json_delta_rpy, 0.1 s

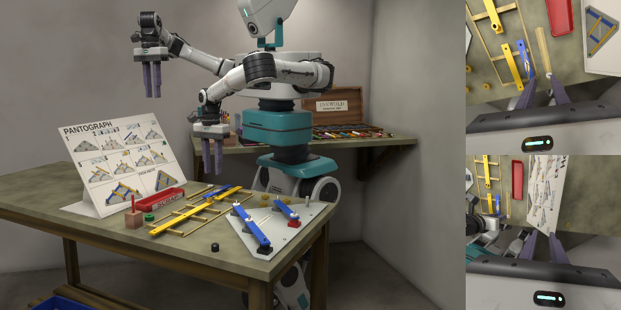R 470 -180 338, 0 0 -100, 42 -91 0, 31. L 348 32 74, -1 1 -100, 37 -93 -1, 38. Base. Camera 1026 1241 435, -52 -83 -22, -84 54 -2

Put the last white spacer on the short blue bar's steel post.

{"left": {"position": {"x": 0.2, "y": -3.4, "z": -7.7}}}
